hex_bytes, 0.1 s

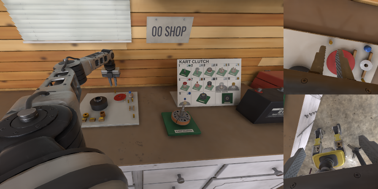R 285 11 15, 0 100 0, 64 0 -77, 110. L -200 351 677, -1 99 15, 100 0 2, 22. Base. Head 50 33. Camera 444, 0 54 84, 100 0 0

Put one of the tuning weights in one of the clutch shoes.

8008008008008008000007FF7F7807800800800CCE800800800800800
